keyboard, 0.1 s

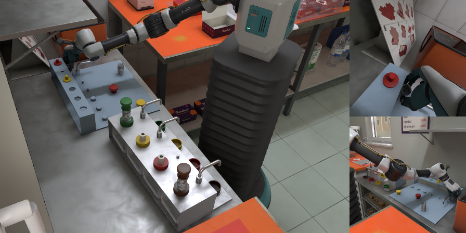R -438 972 1407, -21 97 -13, -51 1 86, 30, tips 15 23 125, 24 68 126, 6 68 126, -10 40 66, -22 39 59. Base. Camera 1834, 5 67 74, 100 -7 0

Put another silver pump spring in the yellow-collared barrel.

> f1 x7 thumb 0 2 0 index 0 -2 0 middle 0 -2 0
